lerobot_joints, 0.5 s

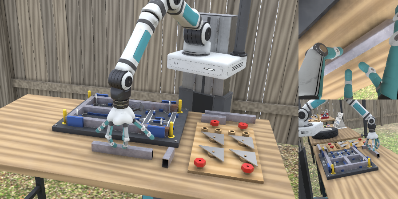R joints -2 54 85 0 41 -21, 666 18 35, 0 0 -100, 92 39 0, 48, tips 0 -31 147, 112 -37 129, 19 26 146, -19 26 147, -113 -37 129. Torso joints 796. Base. Camera 1430 698 597, -76 -55 -35, -59 81 2
{"j1.pos": -1.6, "j2.pos": 54.0, "j3.pos": 84.7, "j4.pos": 0.1, "j5.pos": 41.5, "j6.pos": -21.2, "grip.pos": 30, "thumb_x.pos": 0.0, "thumb_y.pos": -31.5, "thumb_z.pos": 146.7, "index_x.pos": 112.4, "index_y.pos": -36.9, "index_z.pos": 129.0, "middle_x.pos": 19.2, "middle_y.pos": 26.3, "middle_z.pos": 146.3, "ring_x.pos": -18.5, "ring_y.pos": 26.0, "ring_z.pos": 146.9, "little_x.pos": -113.2, "little_y.pos": -36.8, "little_z.pos": 128.8, "t1.pos": 796.4, "forward.pos": 0.0, "left.pos": 0.0, "turn_left.pos": 0.0}

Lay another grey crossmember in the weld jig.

{"j1.pos": -1.4, "j2.pos": 56.6, "j3.pos": 83.8, "j4.pos": 0.7, "j5.pos": 39.6, "j6.pos": -21.9, "grip.pos": 19, "thumb_x.pos": 0.0, "thumb_y.pos": -21.8, "thumb_z.pos": 146.7, "index_x.pos": 112.6, "index_y.pos": -37.1, "index_z.pos": 128.9, "middle_x.pos": 14.2, "middle_y.pos": 19.2, "middle_z.pos": 146.4, "ring_x.pos": -12.4, "ring_y.pos": 16.7, "ring_z.pos": 147.0, "little_x.pos": -113.4, "little_y.pos": -36.5, "little_z.pos": 128.5, "t1.pos": 796.4, "forward.pos": 0.0, "left.pos": 0.0, "turn_left.pos": 0.0}
